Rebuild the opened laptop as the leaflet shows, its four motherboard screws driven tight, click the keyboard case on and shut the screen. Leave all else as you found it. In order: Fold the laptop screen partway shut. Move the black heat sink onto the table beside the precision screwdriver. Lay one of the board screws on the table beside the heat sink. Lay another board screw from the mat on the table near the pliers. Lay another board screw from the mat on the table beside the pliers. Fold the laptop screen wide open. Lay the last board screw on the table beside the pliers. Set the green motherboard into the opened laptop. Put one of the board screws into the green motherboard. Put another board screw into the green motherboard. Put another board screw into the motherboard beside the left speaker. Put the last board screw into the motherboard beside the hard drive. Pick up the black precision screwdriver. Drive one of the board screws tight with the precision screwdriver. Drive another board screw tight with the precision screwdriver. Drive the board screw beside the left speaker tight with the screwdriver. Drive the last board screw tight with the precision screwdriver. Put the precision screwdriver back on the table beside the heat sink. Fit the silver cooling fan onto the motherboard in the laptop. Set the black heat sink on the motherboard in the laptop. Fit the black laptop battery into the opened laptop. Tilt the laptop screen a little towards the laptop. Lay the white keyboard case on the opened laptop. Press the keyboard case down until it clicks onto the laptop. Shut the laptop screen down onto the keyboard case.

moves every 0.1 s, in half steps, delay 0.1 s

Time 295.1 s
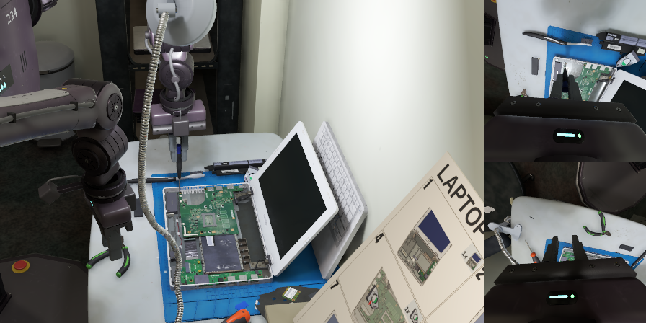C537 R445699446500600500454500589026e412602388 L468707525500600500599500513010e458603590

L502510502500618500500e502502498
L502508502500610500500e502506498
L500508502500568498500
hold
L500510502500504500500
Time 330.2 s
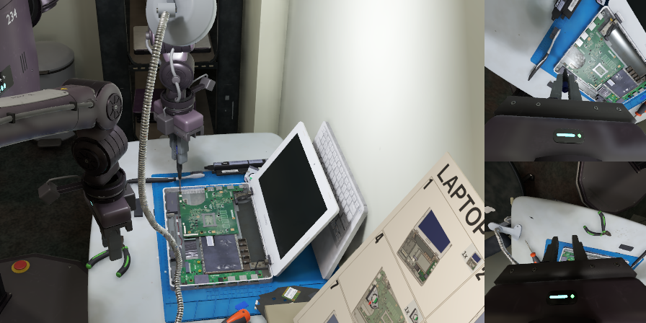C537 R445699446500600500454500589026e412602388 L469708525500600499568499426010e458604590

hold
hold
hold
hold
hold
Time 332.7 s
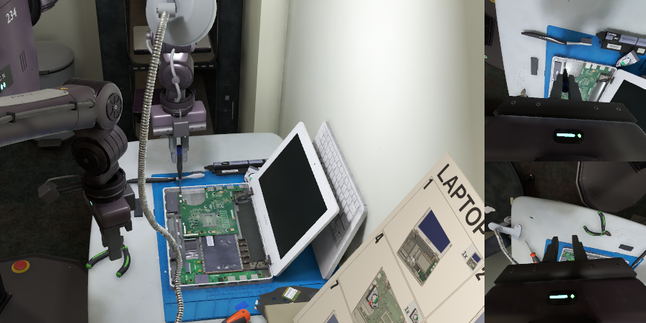C537 R445699446500600500454500589026e412602388 L469708525501600500599499513010e458608591

L498518504502618500500
L498518504502610500500
L498518506502570502500
hold
hold
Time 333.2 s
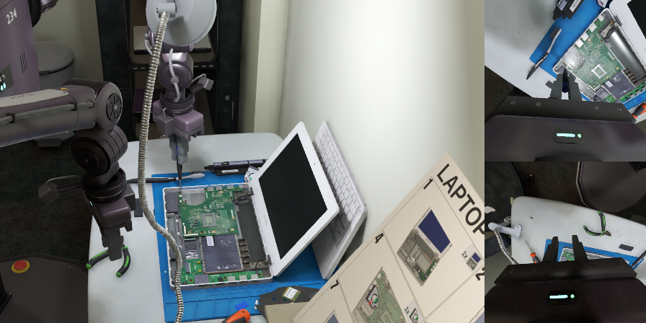C537 R445699446500600500454500589026e412602388 L469708525501600499569499427010e458604590

hold
hold
L498506506
L498496506
L498488504500502500500
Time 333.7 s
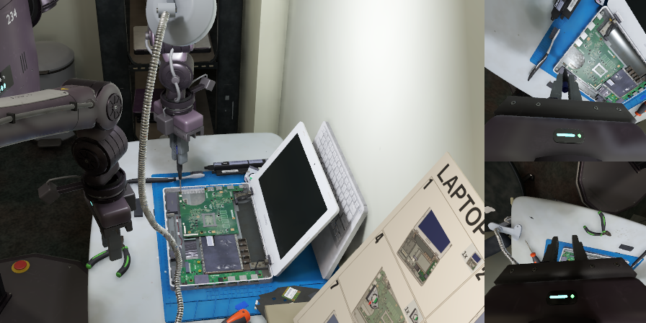C537 R445700446500600500454500589026e412602388 L469708525501600500567499426010e458604590

L498486502500494500500
L502492502500456500500e498490502
L508496504498416500500
L514496506498400500500
L520496506500398500500
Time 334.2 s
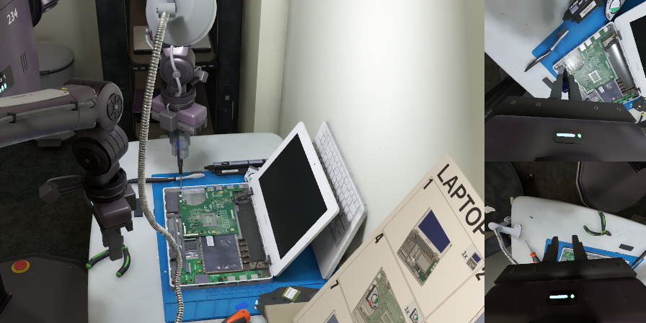C537 R445699446500600500454500589026e412602388 L469705526500600500588499452010e457603591

L526496509500396500500
L528496509500396500500e500504506
L530500509498396500500e500504502
L530502509500396500500
L526504509500396500500
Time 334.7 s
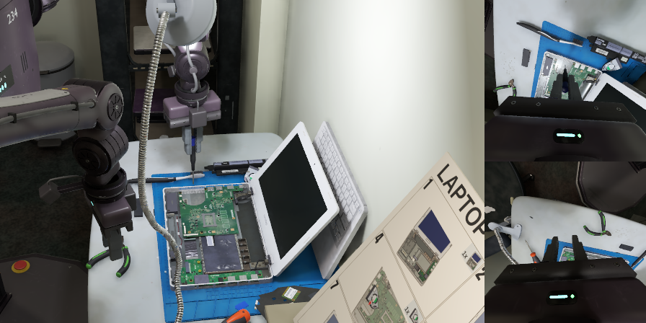C537 R445699446500600500454500589026e412602388 L477703528500600500588500548010e457607593

L522506506500396500500
L518510506500396500500e504512498
L512510504500404500500e502506502
L504506502500442498500
L500502502500480498500
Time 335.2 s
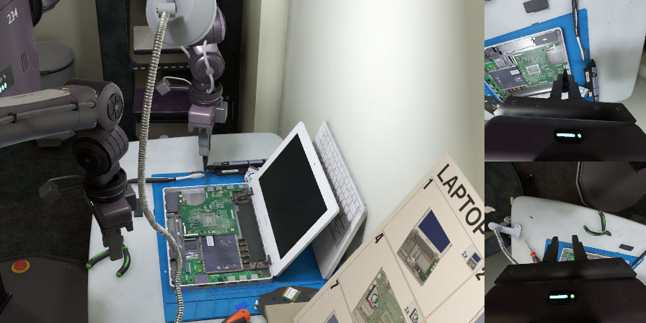C537 R446699446500600500454500589026e412602388 L482705529500600500509500600010e458611594

hold
hold
L504500500
L510498496
L520496490
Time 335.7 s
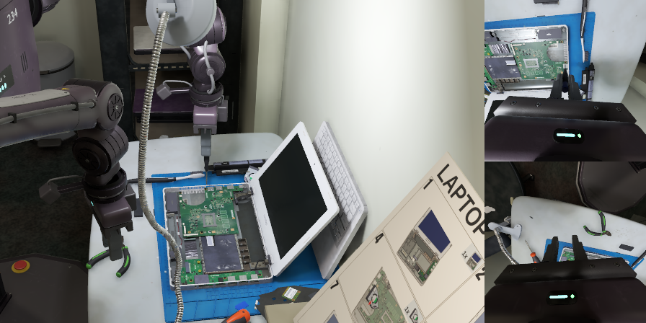C537 R445699446500600500454500589026e412602388 L483705529501600500500500600010e458611594

L530496485
L536498481500498500500
L536500481500494500500
L534504483498492500500
L532508487498492500500
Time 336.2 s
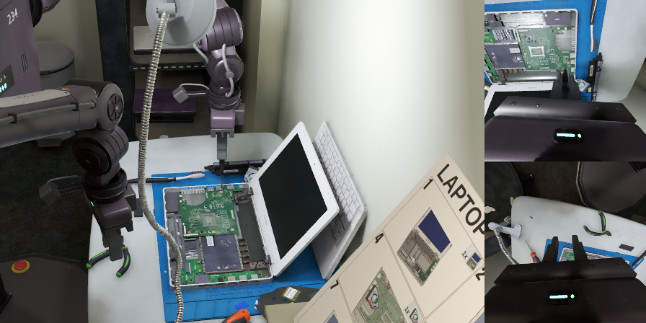C537 R446699446500600500454500589026e412602388 L493704524500600500497500600010e461611587

L524508490500494500500
L514506492500496498500
hold
L500502502500498500500
hold
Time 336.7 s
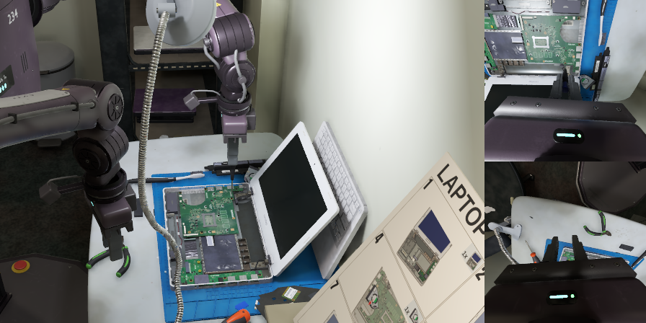C537 R445699446500600500454500589026e412602388 L497705521501600500493500600010e463612583

hold
L500508500
L500514500
L498514500
L498510500
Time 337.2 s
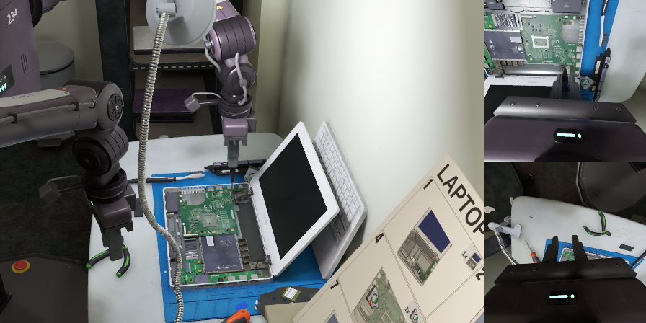C537 R446699446500600500454500589026e412602388 L497707521500600500492500600010e464613582

L500506502
L500506502
L498508502
L498512502500508500500
L498514502500550500500e500488494
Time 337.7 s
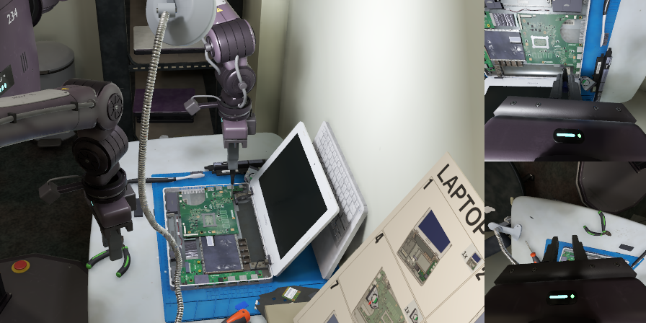C537 R445699446500600500454500589026e412602388 L497708521501600500495500600010e464613582

L498514504500594500500e500480490
L498514504500612500500e498478494
L498514506500616500500
L498514506500618500500
L498514504502618500500
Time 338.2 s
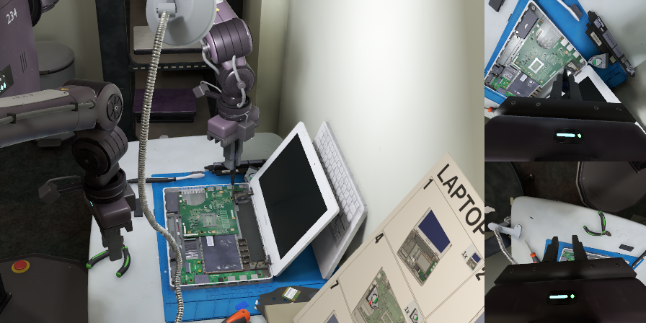C537 R445700446500600500454500589026e412602388 L498708521501600499575500566010e463608580

L498514504502616500500e502492486
L498512506502616502500e500492492
L498512506502616502500e502502496
L496512506502608500500
L496512506502568500500
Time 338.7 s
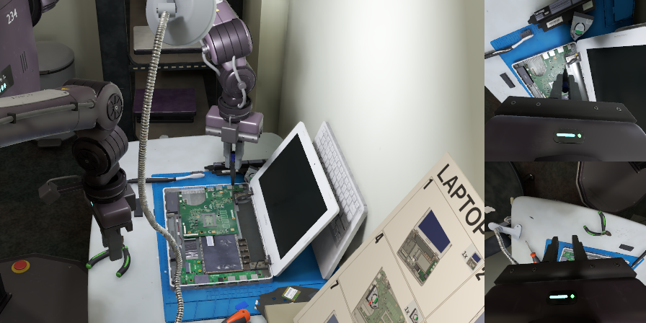C537 R445699446500600500454500589026e412602388 L498708521501600499593499463010e463606579

hold
L496512506502504502500
hold
L496510506
L496502506
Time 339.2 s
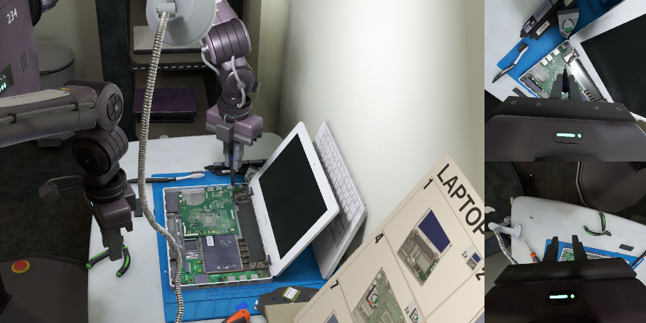C537 R445699446500600500454500589026e412602388 L498708521501600499584498446010e463605579

L498494506
L498490504
L498490502502492500500
L498494502500452500500
L498496500498408500500
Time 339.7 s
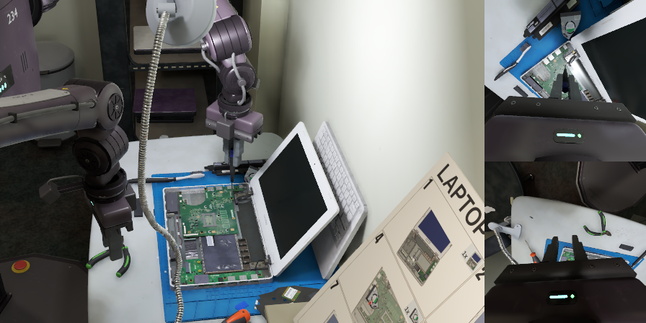C537 R445699446500600500454500589026e412602388 L498706521501600500588500452010e463604579

L498500502498388500500
L498500502500384500500
L498502502500384500500
L500502502500394500500e502512502
L500502502500434500500
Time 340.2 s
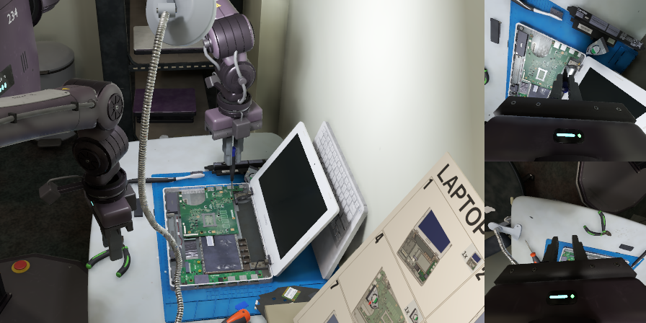C537 R445699446500600500454500589026e412602388 L497706521500600500584500554010e463610582

L498500500500478500500
hold
L500502502
hold
L500506502
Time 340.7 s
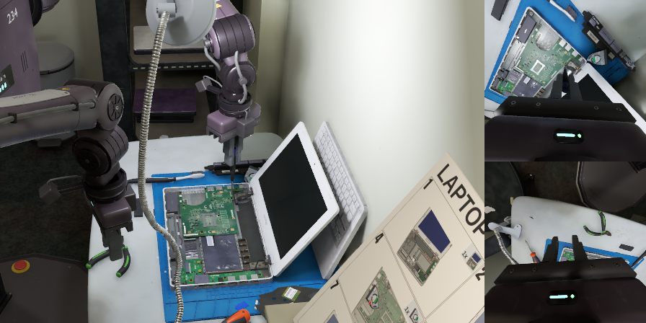C537 R445699446500600500454500589026e412602388 L497706521500600500573500569010e463611582

L498510502
L498512502
L500512504
L500512504
L498510502
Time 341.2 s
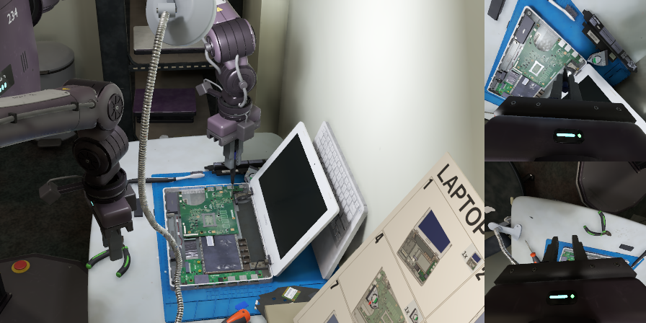C537 R445699446500600500454500589026e412602388 L498708522500600500573500569010e464612582

L498510502
L498512502
hold
hold
hold
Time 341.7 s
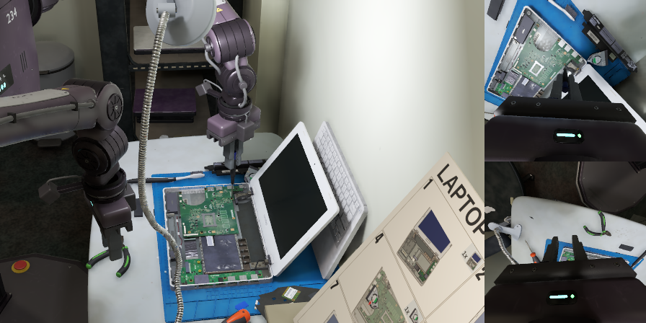C537 R445699446500600500454500589026e412602388 L498708522500600500573499569010e464612581

hold
hold
L498510502
L498506502
L498504502
L498500500
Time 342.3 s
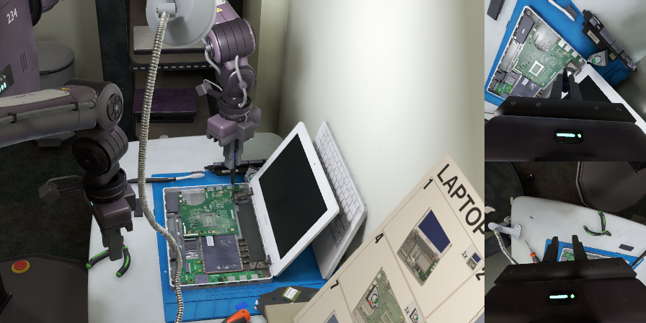C537 R445700446500600500454500589026e412602388 L498708522500600500573499569010e464612581

L498502500
L498504500
L496506502
L496508502
L496510504
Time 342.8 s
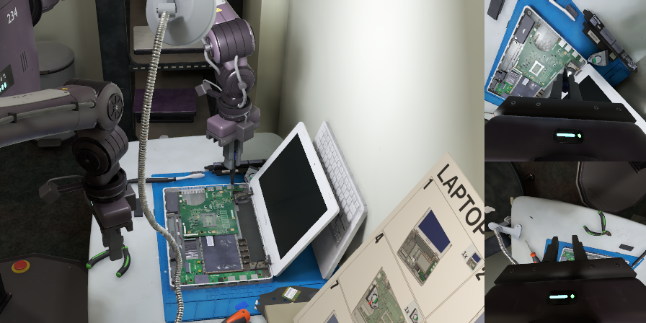C537 R445699446500600500454500589026e412602388 L497708521501600500573499569010e464612581

L498512504
hold
hold
hold
L496512504500524500500
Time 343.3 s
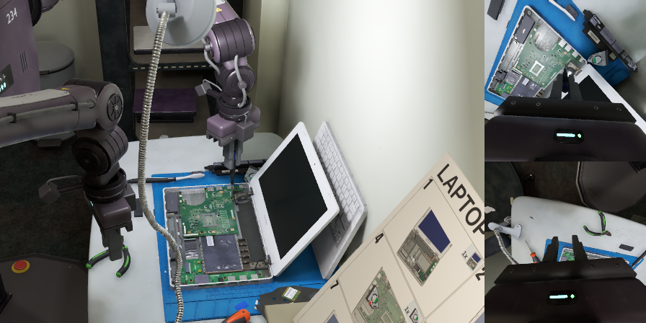C537 R445699446500600500454500589026e412602388 L497708521501600500573499569010e464612582

L496512504500550500500
L498512504500558502500
L498512504500558502500
L498512504500558500500
L498512504500558500500
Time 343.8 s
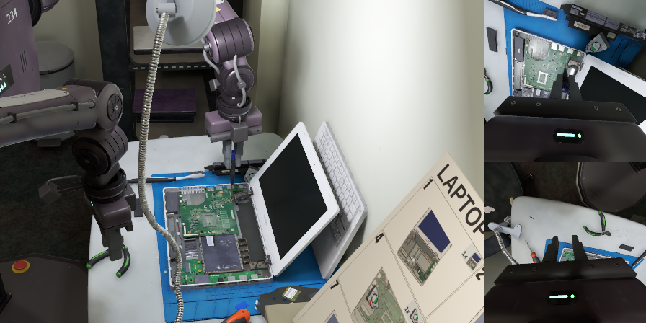C537 R445699446500600500454500589026e412602388 L497708521501600499596499529010e464611581

L498512504502558500500e500484488
L498512504502560500500e500482486
L498512504502560502500
L498512504502558502500
L498512504500558500500
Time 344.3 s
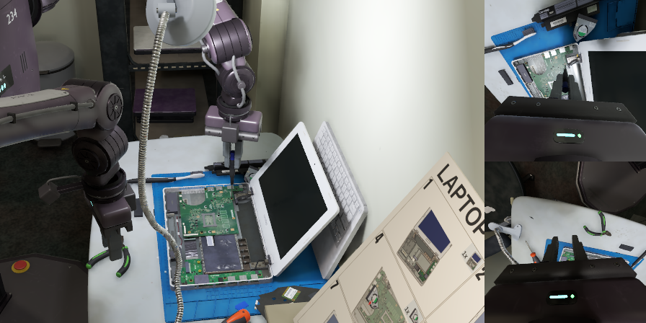C537 R445699446500600500454500589026e412602388 L498708521501600500597499474010e463607580

L498512506500554500500
L498512506500534500500
hold
hold
L498504504
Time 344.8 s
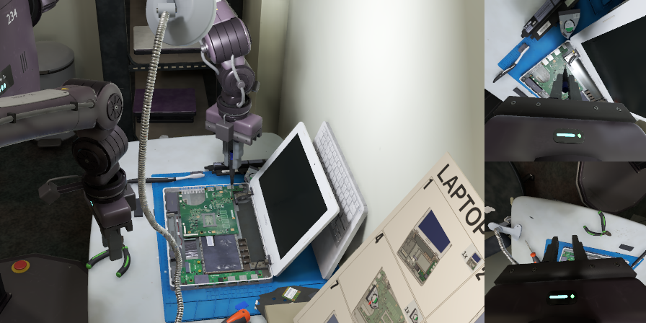C537 R445699446500600500454500589026e412602388 L498708521501600499584499446010e463605579

L498496502
L500490502
L500486500500494500500
L498490498500456500500
L494496496500414500500
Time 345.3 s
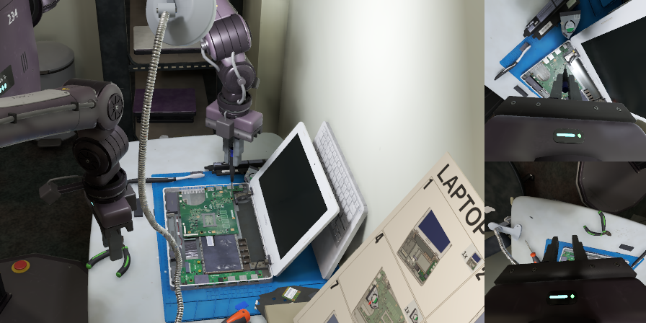C537 R445699446500600500454500589026e412602388 L497705521501600500588499452010e463604579

L492498494500396500500e504514500
L490496488500392500500e504510496
L486494482498392500500
L486494478498394500500
L484496476500394500500e506502482
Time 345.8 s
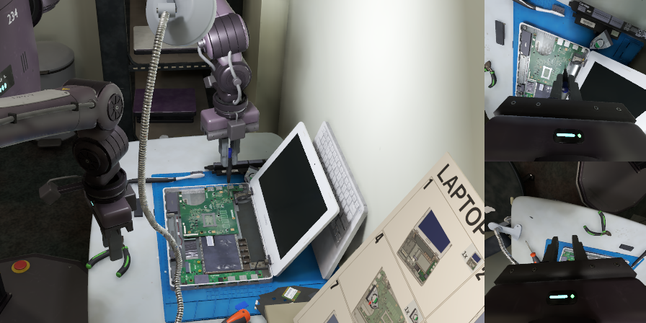C537 R445699446500600500454500589026e412602388 L495704517501600500588500547010e464608580

L483496472500394500500e507494474
L481496470500392500500e505488474
L481498470498392500500e505492474
L481498468498392500500e505492474
L481498468498392500500e505494472
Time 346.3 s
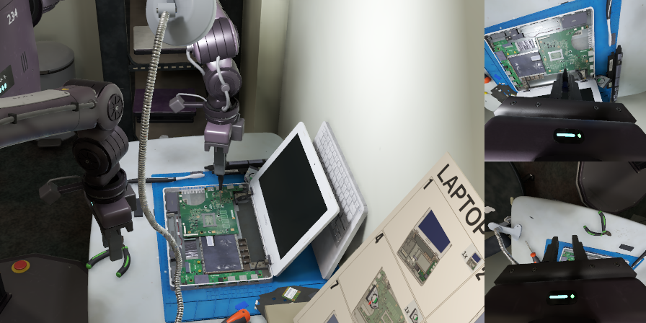C537 R445699446500600500454500589026e412602388 L491702509501600500505500600010e465608574

L481500468500394500500e505494468
L481500470500394502500e505496470
L483500470498392500500e505498470
L483504472498392500500e503496472
L482506476498392500500e503498472
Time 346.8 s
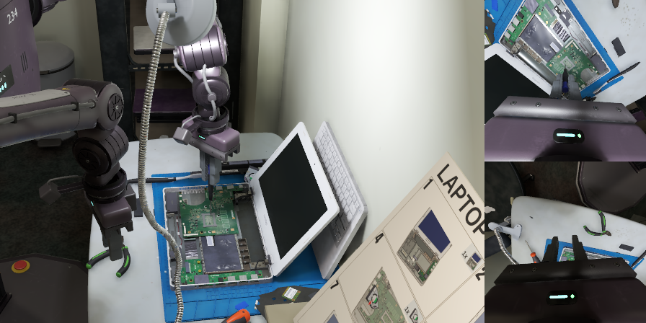C537 R446699446500600500454500589026e412602388 L486702499501600500417501555010e467607567

L484506478500392500500e503500474
L488506482500392500500e502504476
L490508486498392502500e502504484
L494508490498392500500e502504490
L496508496498402500500e500498490
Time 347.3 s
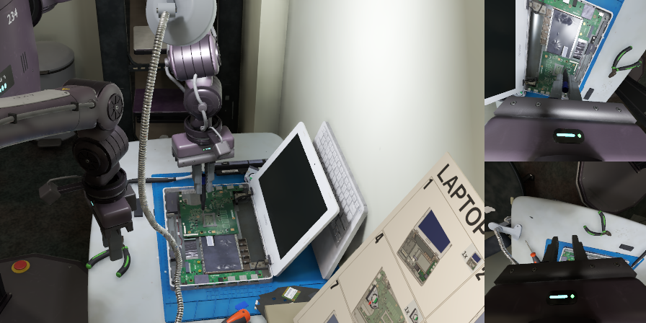C537 R446699446500600500454500589026e412602388 L483703493500600500410500456010e467608562

L496504500500440500500e498492492
L498500500500478500500
hold
hold
L500506504
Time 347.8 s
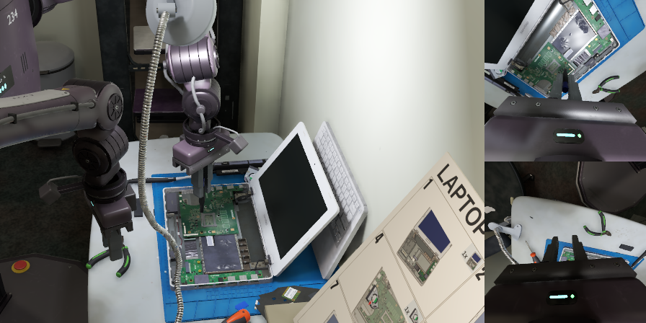C537 R445699446500600500454500589026e412602388 L482704493501600500432500426010e467608560

L500510502
L498514502
L498516502
L498514502
L500512500
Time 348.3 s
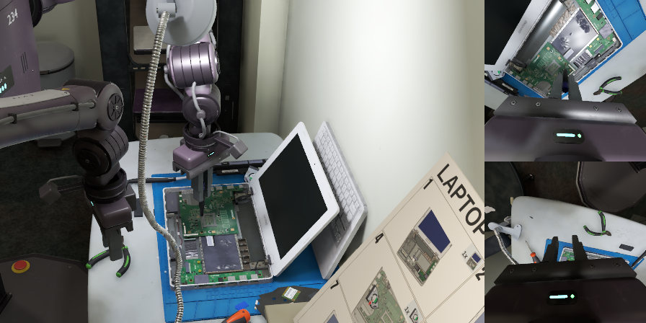C537 R446699446500600500454500589026e412602388 L482707493500600500432500426010e468610560

L500508500
L498510502
hold
hold
L500510500500550500500
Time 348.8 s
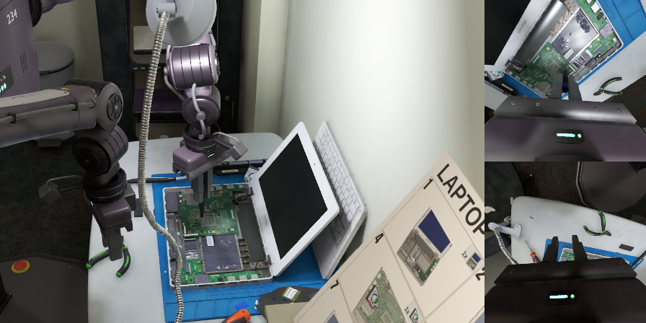C537 R445699446500600500454500589026e412602388 L482707493501600500432500426010e468610560

L498512500500600500500e494472484
L498512500500614500500
L498512502498616500500
L498510502498618500500e492472486
L496510502500618500500e490468480
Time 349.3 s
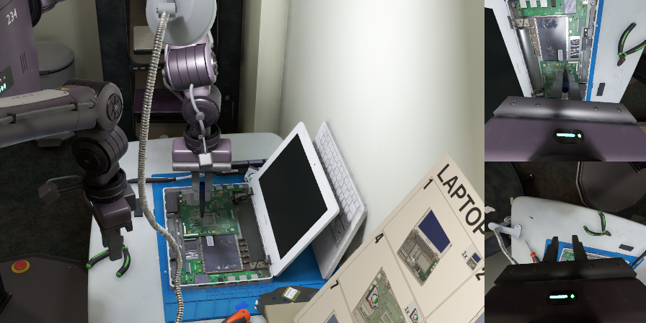C537 R445699446500600500454500589026e412602388 L482707493500600500400500509010e467604557

L496510502500618500500e490472480
L496510502500618500500e492480484
L496510504500618500500e496492490
L496510504500616500500e500502498
L498510504500616500500e500500498
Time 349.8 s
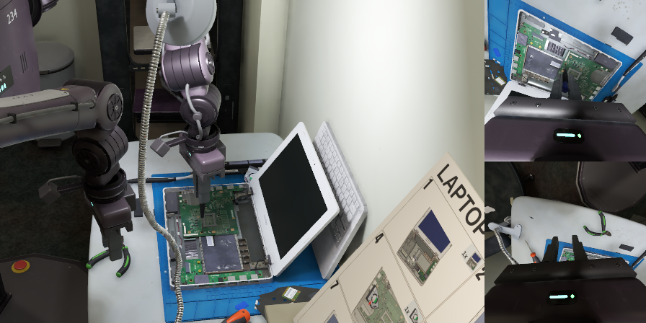C537 R445700446500600500454500589026e412602388 L482707492501600500464501593010e464598554

L498510504500618500500e500498494
L498510504502618500500e502504496
L498510504502616500500e500502494
L500510506500616500500e498498494
L500510506500618500500e500502498
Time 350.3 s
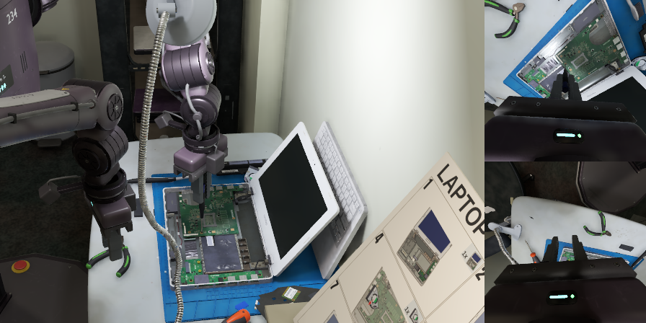C537 R445700446500600500454500589026e412602388 L482707492500600500567500574010e464598554

L500510504500618498500e502506498
L500510504502616498500e500500494
L500510504502616498500e500500494
L500510504500616498500e500500494
L500510504500618500500e500500494
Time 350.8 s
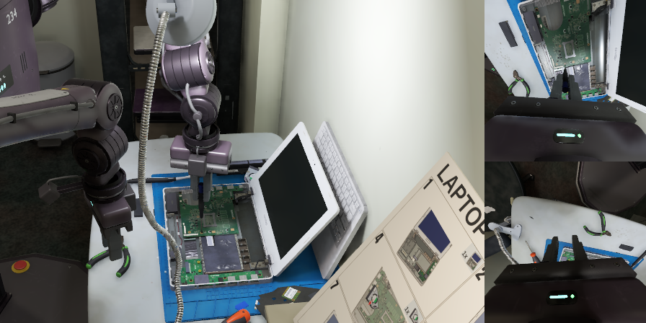C537 R445699446500600500454500589026e412602388 L482707493500600500596499472010e464598554

L502510504502610500500e496492488
L500510502502568498500
L500510504500524498500
L500510504
hold
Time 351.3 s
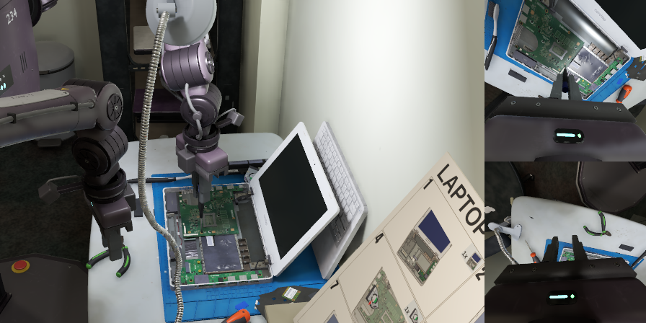C537 R445699446500600500454500589026e412602388 L482707493500600499561499421010e464596553

hold
L500504502
L500498502
L500496504
L498494502500492500500
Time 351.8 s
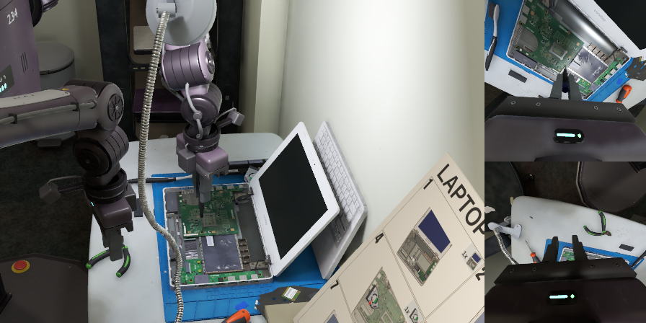C537 R446700446500600500454500589026e412602388 L482707493500600500561499421010e464596553

L498496502500450500500
L498500502500408500500
L500502502498390500500
L500502502498386500500
L498502502500384500500
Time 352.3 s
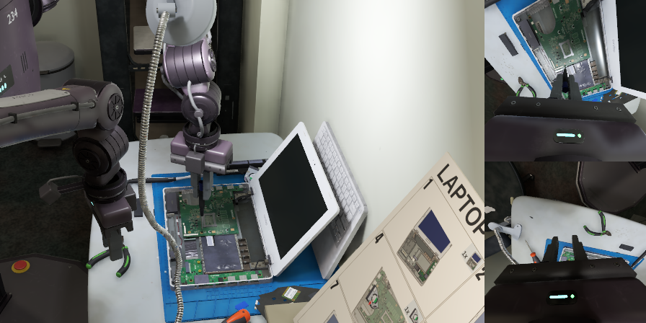C537 R446699446500600500454500589026e412602388 L482706493500600499598499479010e465600556

L498502502500384500500e506522504
L498502502500384500500
L498500502500386500500
L498502502498386500500
L498502500498384500500e504522504
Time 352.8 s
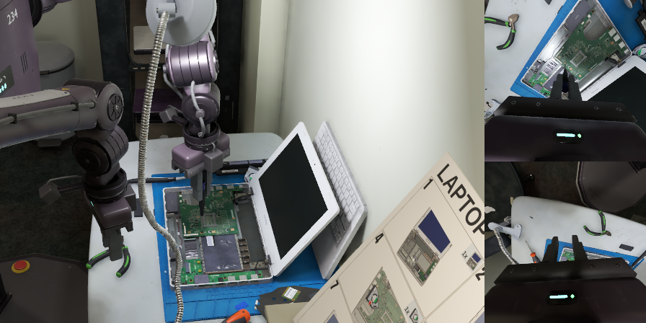C537 R445699446500600500454500589026e412602388 L482706493500600500563500578010e467608560

L500502500500384500500e500500492
L500500500500386500500
L498500500498386500500e500498498
L498502502498384500500e500498496
L498502502500384500500e498490490
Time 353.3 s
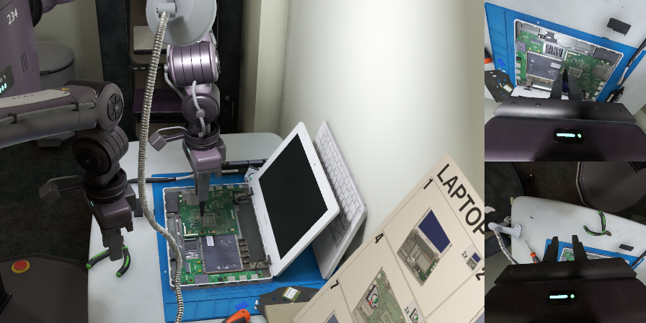C537 R445699446500600500454500589026e412602388 L482706493501600500448501585010e468611561

L500502502500384500500
L500500500498386500500e500498496
L500502502498386502500e500498496
L498502502500384502500e500496494
L498502502500384500500e500500496
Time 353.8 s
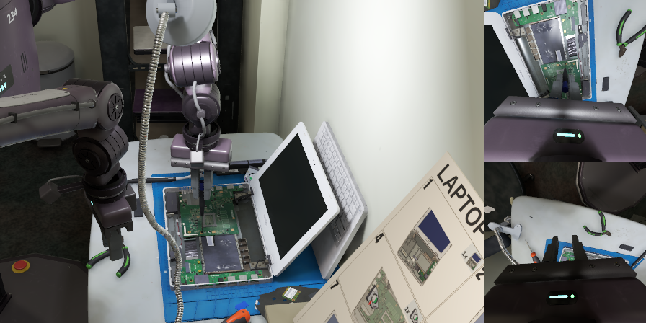C537 R445699446500600500454500589026e412602388 L482707493500600500400500491010e468611560

L500500502500386500500e498492494
L500502504498394500500
L500506502498434500500
L498512502500476500500
L500512502
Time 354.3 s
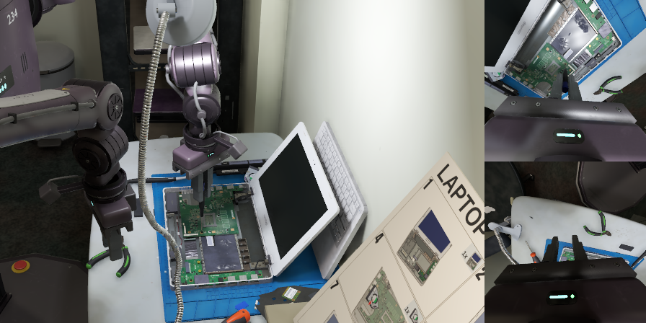C537 R446699446500600500454500589026e412602388 L482707493500600500432500426010e468613561

L500510502500508500500e500496494
L500512502500550500500e498484490
L498512502500594500500e496476486
L498512502500614498500
L498512502500618500500
